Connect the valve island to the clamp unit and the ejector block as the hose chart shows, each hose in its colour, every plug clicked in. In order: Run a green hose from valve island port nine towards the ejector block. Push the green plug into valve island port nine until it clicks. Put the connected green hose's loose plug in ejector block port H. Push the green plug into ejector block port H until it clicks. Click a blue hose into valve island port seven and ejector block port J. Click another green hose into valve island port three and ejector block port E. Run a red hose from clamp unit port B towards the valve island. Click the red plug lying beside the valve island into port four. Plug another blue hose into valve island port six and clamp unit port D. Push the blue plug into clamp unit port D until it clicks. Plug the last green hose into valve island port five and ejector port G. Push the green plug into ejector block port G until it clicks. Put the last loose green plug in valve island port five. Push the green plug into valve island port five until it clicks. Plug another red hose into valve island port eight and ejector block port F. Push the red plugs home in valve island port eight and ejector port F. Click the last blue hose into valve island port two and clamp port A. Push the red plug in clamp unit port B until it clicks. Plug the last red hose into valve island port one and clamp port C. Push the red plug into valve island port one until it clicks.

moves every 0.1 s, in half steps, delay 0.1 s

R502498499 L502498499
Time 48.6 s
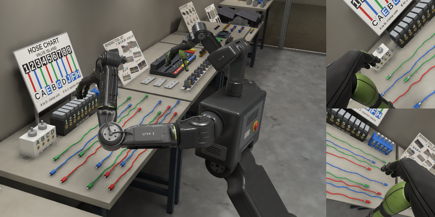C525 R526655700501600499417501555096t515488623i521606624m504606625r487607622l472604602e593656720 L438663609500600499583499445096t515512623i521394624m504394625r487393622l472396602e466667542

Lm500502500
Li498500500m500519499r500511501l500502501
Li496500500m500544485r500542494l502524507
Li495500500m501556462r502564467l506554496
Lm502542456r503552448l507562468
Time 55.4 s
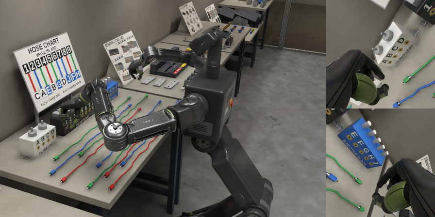C525 R473699763514590542408496538000t516535622i517557623m506543573r490540565l478539558e555666771 L407702616481589460594504465000t516465622i517443623m506456573r490460565l478461558e468677558

R481558535518500497500 L482554487485498510500e503530507
R481556535518500497500 L482554487485500510500e504532509
R481556535518502495500 L484552487484500508500e503524507
R481554533516502496500 L484548487484500508500
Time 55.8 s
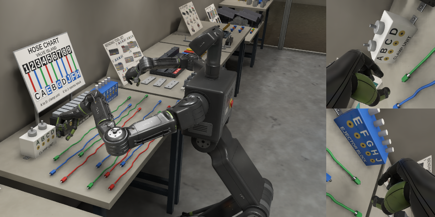C525 R468711771517583553408495538014t515527624i515567625m506543575r490540566l479539559e553671769 L403714613476583449594506465013t515473624i515433625m506456574r490460566l479461559e469682560

R482554531516500496500 L485544489486500508500
R485546529515500499500 L486536492490500506500
R490536523513500499500 L491530493491498505500
R494526517508502499500 L495520493493500505500
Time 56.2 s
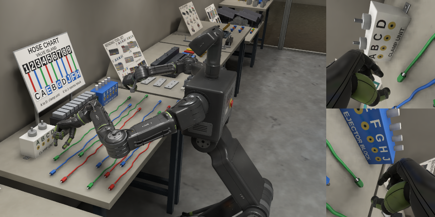C525 R465722778519577561408493538014t515526624i515567625m506543575r490540566l479539560e550676768 L399722611473577442594507466014t515474624i515433625m506456574r490460566l479461559e469686561

R494520513506500500500 L496516495495500504500
R495518510506500500500 L495514493495500504500
R498510507504500499500 L499510496
R501502502502500499500
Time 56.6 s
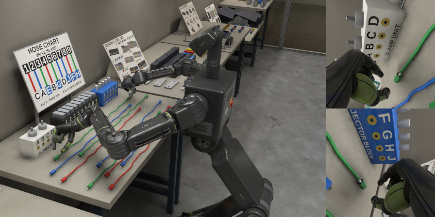C525 R464726781520574564408492538014t515526624i515567625m506543575r490540566l479539560e548678767 L398726610471574439593508465014t515474624i515433625m506456574r490460566l479461559e469687562

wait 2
L502496499
hold
R502494499 L502494499
hold
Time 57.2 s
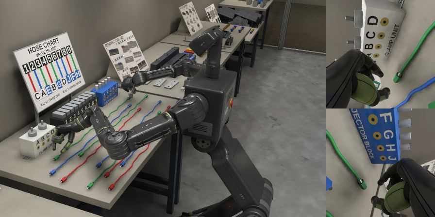C525 R464726781520574564408492538014t515526624i515567625m506543575r490540566l479539560e548678767 L398725610471574439593508465014t515474624i515433625m506456574r490460566l479461559e469687562

hold
hold
R497512499500498500500t501503499i500497499m500500499 L497510499t501497500i501502500
R492526501t501508498i501493498m500500497r500501498l500500498 L493524498t501493499i501506499m500500498r500500498l500500498
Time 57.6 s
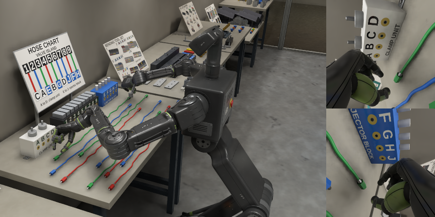C525 R463726781520574564408492537013t515527624i515567625m506543575r490540566l479539560e548678767 L398726610471574439593508465013t515473624i515434625m506456574r490460566l479461559e469688562

R490540502500496500500t501503500i500498500m500500499r500501500l501500500 L491538499499500498500t500497500i500502500m500501500r500500499l501500500
R488544502t501507499i501494499m500500498r500500498l500500499 L489540500t501492498i501507498m500500498r500500498l501500499
R494536502t501511497i501490497m500500497r500500497l501500497 L494534500500502500500t499503501i499497501m500500501r500500501l500500501
R500524500t499496501i499503501m500500502r500500501l500500501 L500522500t500504501l500500501
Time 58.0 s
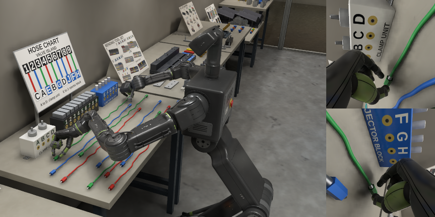C525 R461735781519574564407493536002t516535623i516560624m506543572r490540564l479539558e546682765 L396734610471574439593507465004t516467623i516439624m506456573r490460565l479461559e470691564

R502512499m500500502r500500502 L504512499m500500502
R504508499500498500500t500490503i499507502r500500502l500500502
Rt501492502i499503501m500500501r500500501l500500501
Rt502501501i500495500 Lt502497501i501505500
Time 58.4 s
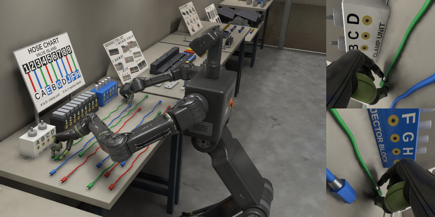C525 R461736781518574565407492535010t512530624i515567626m506543574r490540566l479539559e546683765 L396735610471574439593508464009t513470624i515434625m506456574r490460566l479461560e470691564

R504502500t503505501
Rt503505500i501492499 Lt502496500i501506500
Rt503506500i501494500 Lt502494500i500505500
Rt503507500i501495500 Lt502494500i500505500
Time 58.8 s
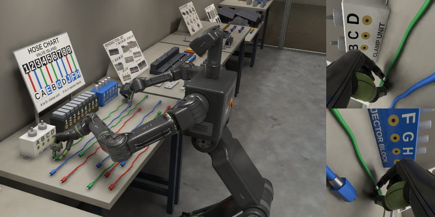C525 R461736781518574565407492535004t512533625i516560626m506543574r490540566l478539560e546683765 L396735610471574439593508464003t513467625i516440626m506456574r490460566l479461560e470691564

Rt503504499i500497499 Lt502498499i500502499
Rt504510496i501491496m500500498r500500498l501500498 Lt503493497i501508497m500500499r500500499l500500499
Rt505516494i503485494m500500497r500500497 Lt504486495i502514495m500500497r500500497l500500497
Rt505518494i503484494l501500497 Lt504482494i503517494l501500497
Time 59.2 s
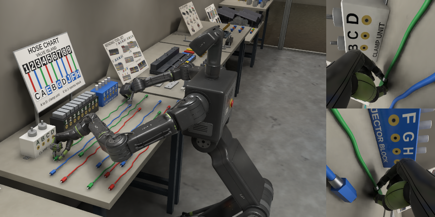C525 R461736781518574565407492535001t512534624i516558625m506543573r490540565l479539558e546683765 L396736610471574439593508464001t512466624i516442625m506456573r490460565l478461558e470691564

Rt505518494m500500497r500500497l501500497 Lm500500497r500500497
Rm500500497r500500497 Lt504482494m500500497r500500497l501499498
Rm500500497r500500497l500500498 Lm500500497l501499498
Rm500500497r500500497l500500498 Lm500500497r500500497l500500498
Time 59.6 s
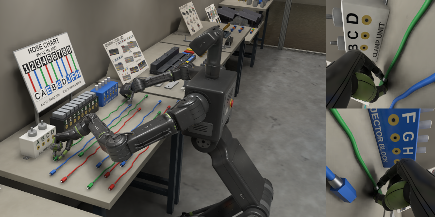C525 R461736781518574565407492535001t513535624i516558625m506544569r490540561l479539555e546683765 L396736610471574439593508464001t513465624i516442625m507456570r490460561l479460555e470691564

R502500499t505519493i503482493m500500497l500500498 L502496499t505480493i503518492m500500497r500500497l500500498
R502490499t505521493i503481492m500500497r500501497l500501498 L502484499t505479492i504520491m500500497l500500498
R504476499t505521492m500500497l500501498 L503466501t504482494i503517493m500500497r500499497l500499498
R506456498t504518494i501483493m500500497r500501498 L508442503500502500500t503488496i499510496m500500497l500499498e493474494
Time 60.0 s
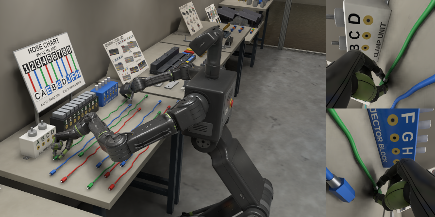C525 R461734781518574565407492535000t513535624i517558625m506544565r490541558l479540553e547682765 L396733610471574439593508464000t512464624i523443625m507456566r490460558l479460553e470690564

R509442495502498499500t503511497i500489496r500501498l500501498 L519426505500506500500t504491498i494508497m500500497e493468488
R518432491502492499500t503509497i501492497m500501498 L541422517497512503500t506491498m500499498r500499499l500499499e497470482
R529430487504486500500r499501499l500501499 L562428528495520504500t505489497
R542428482506480500500m500501499r499501499 L573430534493524505500m500499499r500499499
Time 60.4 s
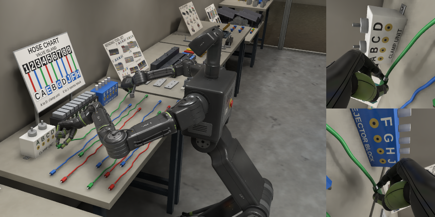C525 R464721780514573567405491529002t514534624i516558625m507545563r490542556l478541551e552676768 L403717614464572441589509456002t515466624i516441625m507455563r490459557l478459551e469684560

R553432476508476499500t502511497i501490497r499502499l500501500 L579432538493526505500t502486496i502513496r499499499
R558434472508474499500 L581434540493528505500t502484495i503515495r499498499
R558432472508472499500t502513496i501488495r500501500 L581436539493528505500t501483493i503517493
R558432472508470499500t502515495i502485494 L581436538493528505500t502481493i504519492
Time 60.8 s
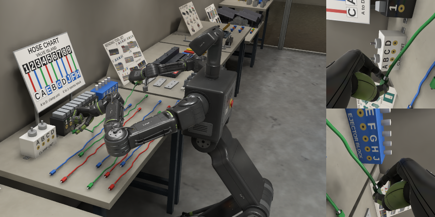C525 R475707774501569573401491510002t514535624i516559625m507545562r490543556l478542551e566671773 L420703623449568447578509438001t515465624i516441626m507455562r490457556l478458551e469680558

R560432473508472499500t502517494i503483493 L581434540493528505500t502479492i503521491
R558432473508472499500t502519493i503482493 L581434539493526503500e483472522
R558432473507472497500t503521492i504480492 L581434540493526503500e480466531
R558432473507472497500 L581434538493528505500
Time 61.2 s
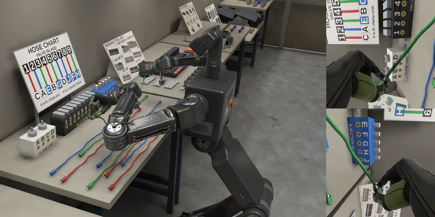C525 R487692769485564575401491488001t514535624i517558625m507545562r490543556l478542551e584665774 L436689631437563455563508423001t513465624i516442625m507455562r490457556l478458551e466675562

R558434472508472499500 L581434538493528505500
R552436474508470499500i499480491 L578436543495530504500e480448548
R545442478506470498500e543492490 L576442552494532502500e483424550
R532458483503470497500t508519493i498480491e561496481 L558460568494534500500e488416547
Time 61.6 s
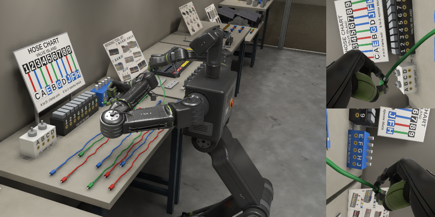C525 R497679764470560574406494467000t510537623i520557625m507545562r490543556l478542551e600662771 L452676641426559468544507410001t513465624i516442625m507455562r490457556l478458551e462664571

R517474489503468497500e553496482 L538482582495534498500e490438547
R497490497501468497500 L511508590498532494500e492482540
R477510502498470494500t509517495i500483493 L488532592499530492500e493518537
R459528509497470493500t508510497i499489496 L473544592501526491500e491540533
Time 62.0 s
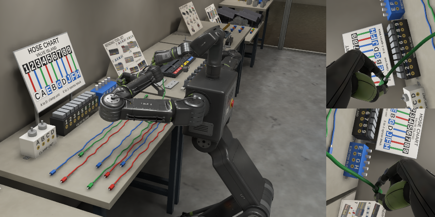C525 R497677763455560566416496446001t512536624i519558625m507545562r490543556l478542551e607662768 L456677661422561484522502403001t513465624i516442625m507455562r490457556l478458551e460657581

R444540515495470493500t507509498i498491497 L467548588501524491500e493548533
R438548517493472494500t504511497 L465550588501524491500e496548534
R437552520493474494500t502513496i501488496 L467550588503524490500e498544535
R437550520495474493500t501511496i502490496e442504516 L469546587503524490500e499534537
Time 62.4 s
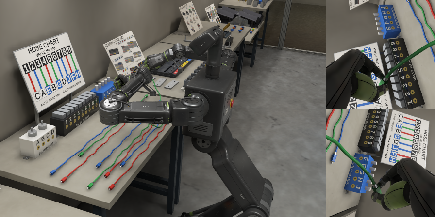C525 R483687766446566553429498430002t517534625i516558625m507545562r490543556l478542551e599664771 L449688681425566497506501400001t513465624i516442625m507455562r490457556l478458551e459666589

R436552518495474493500t501513496i502488496 L466546586501526491500
R434552517495474493500t500511497i501490497 L465550586501526491500
R434556519495474491500t500510497i501491497 L466552586503524492500
R436550518495472493500 L466548586503524492500
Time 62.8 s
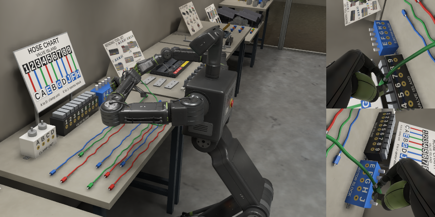C525 R469700770441571539443498418002t516534625i516559625m507545562r490543556l478542551e584665774 L443698700430571510488501401001t513465624i516442625m507455562r490457556l478458551e460672598

R436550518495472493500 L466550586501524491500
R436550518495474493500t500510497 L466548586501524491500
R440550517493476494500 L468548583502522493500
R451546512496482495500 L468550572502518495500
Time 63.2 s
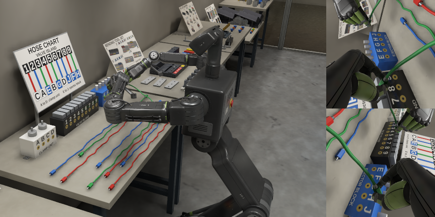C525 R455712774439576524460496409002t515534624i516558625m507545562r490543556l478542551e565671773 L436709720438575521471502404001t513465624i516442625m507455562r490457556l478458551e463675612

R463542510499490498500 L470550556502514495500
R479530506500496500500 L477542530503508497500
R490522502 L485532510502504499500
R497508499 L494518500t504482494i503517493
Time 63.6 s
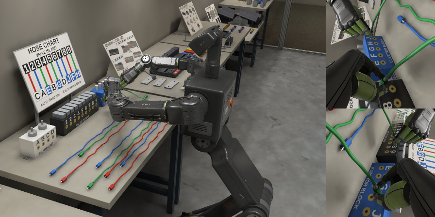C525 R449720776439577520464496407002t514534624i516559625m507545562r490543556l478542551e556676770 L431718729441577525465504407001t513465624i516442625m507455562r490457556l478458551e466678621

Lt503488496i501511496
Lt503491497i501509497
hold
Lt503490497
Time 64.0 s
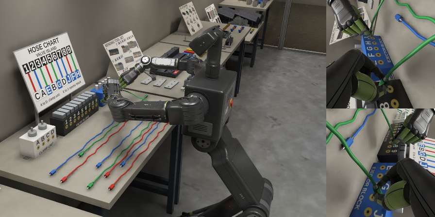C525 R449720776439577520464496407002t514534624i516559625m507545562r490543556l478542551e556676770 L431719729441577526464504407002t514466624i516442625m507455562r490457556l478458551e466679621

Rt500509497
L500498496
hold
R500496496 L500498496
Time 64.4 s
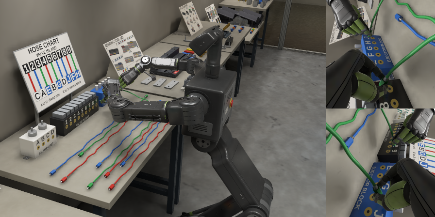C525 R449720776439577520464496407002t513534624i516558625m507545562r490543556l478542551e556676770 L431719729441577526464504407002t514466624i516442625m507455562r490457556l478458551e466679621

hold
hold
hold
hold
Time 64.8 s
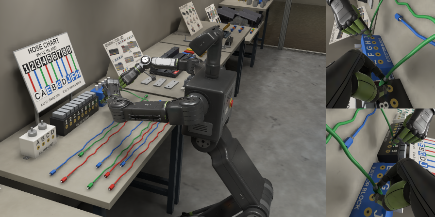C525 R449720776439577520464496407002t513534624i516558625m507545562r490543556l478542551e556676770 L431719729441577526464504407002t514466624i516442625m507455562r490457556l478458551e466679621

hold
hold
hold
R492510501499502498500 L496512500499496498500
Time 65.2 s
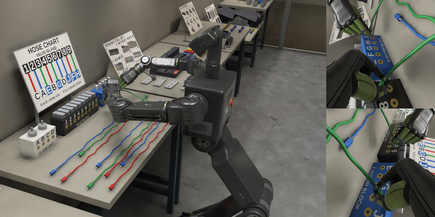C525 R449720776439577520464496407002t513534624i516558625m507545562r490543556l478542551e556676770 L431719729441577526464504407002t514466624i516442625m507455562r490457556l478458551e466679621

R484522502499502496500 L489526504498492494500
R484528502499502496500 L487532505498492494500
R488524502 L491526504
R492514501 L492516501
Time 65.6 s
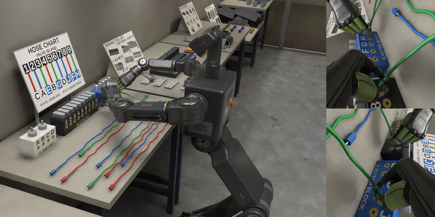C525 R446726777441578520463496407002t513534624i516558625m507545562r490543556l478542551e551678768 L428726730443579522469504405002t514466624i516442625m507455562r490457556l478458551e469682625

R491502499502500499500 L494502500
R491496499 L492496501
R492496501 L491496499
R493498503 L491498499e504490511
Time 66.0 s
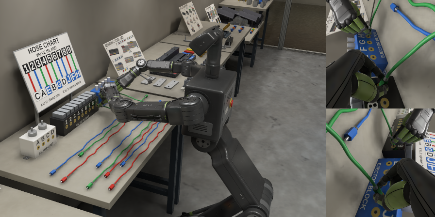C525 R444727778441578520463496407002t513534624i516558625m507545562r490543556l478542551e548679766 L426726730443579522469504405002t514466624i516442625m507455562r490457556l478458551e470682627

R490496502t500511497i502489496 L491498499e503486514
Rt500513496i502487495 Lt501489497i501510497
Rt500515495i502485494 Lt501486496i502513496
Rt501518494i503484494 Lt500484495i502515495
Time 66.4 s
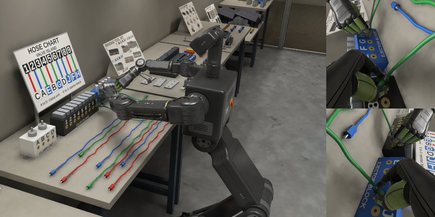C525 R443727778441578520463496407002t513534624i516557625m507545562r490543556l478542551e546679766 L425726731443579522468504405002t515465624i516442625m507455562r490457556l478458551e470680628

Rt501520493i503482493 Lt501482494i503517493
Rt502522492i504480492 L494498496500498500500t501481493i503519492
Lt502478492i504521491
Li503520491
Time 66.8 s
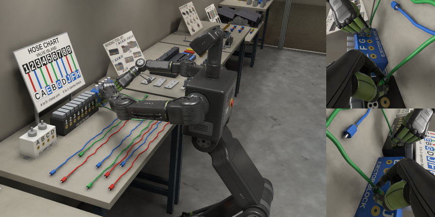C525 R443727779441578521462496407000t512534624i523555625m507545562r490543556l478542551e546679766 L425727731443579522469504405001t514465624i516443625m507455562r490457556l478458551e470680628

Ri496484492
Rt508521492
R498496494500500500500t512515495i495488494
Rt517520493i501484492 Lt502476491i504521491
